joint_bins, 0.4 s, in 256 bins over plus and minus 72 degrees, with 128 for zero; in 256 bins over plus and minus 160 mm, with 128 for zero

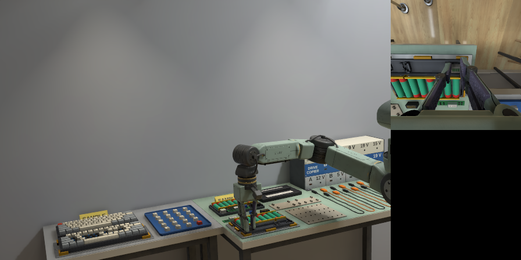R joints 9 100 -82 101 -79 95 -72, 596 336 840, 0 0 -100, 25 97 0, 19. Torso joints 560. Camera -548 1328 1453, 81 -56 -18, -58 -82 -6

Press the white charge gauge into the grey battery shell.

128 128 128 128 128 128 128 61 128
